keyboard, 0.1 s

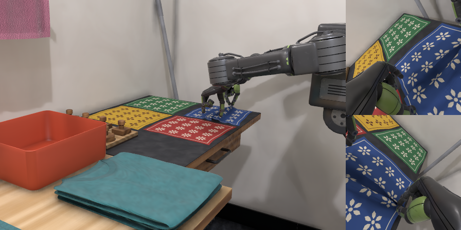R 281 408 1686, 0 100 -2, -91 1 41, 0, tips 15 37 124, 20 50 123, 7 45 62, -10 43 56, -22 42 51. L 176 408 1507, 0 100 0, 79 0 -61, 46, tips 15 -5 124, 15 -89 125, 6 -44 74, -10 -40 66, -22 -39 60. Base. Camera 1201, 1 27 96, 100 -2 0

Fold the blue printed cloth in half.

L> f1 x6 thumb 0 -3 0
